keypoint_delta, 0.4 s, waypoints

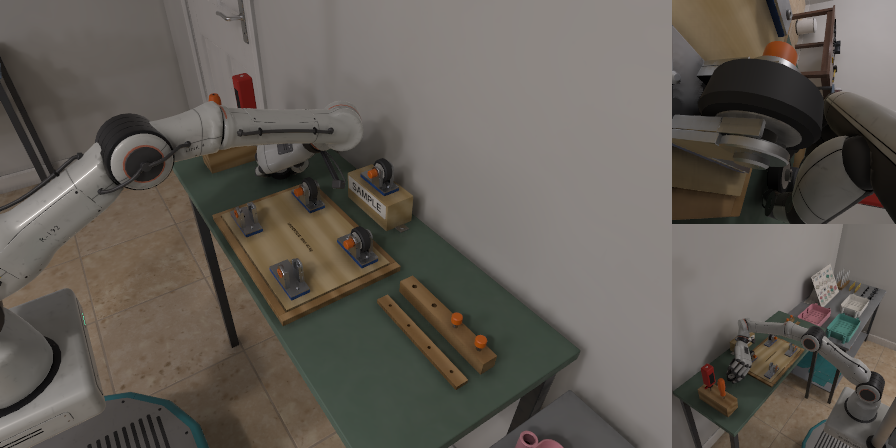R -164 646 1034, -12 71 70, -99 -1 -16, 25, tips 21 34 176, 22 100 178, 9 62 102, -14 57 91, -30 55 82. Base. Camera 665, -2 62 78, 100 3 0

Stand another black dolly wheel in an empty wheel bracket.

R500492500486500498515500503t502524494i503476494m500500493r500500494l501501495 B500500500
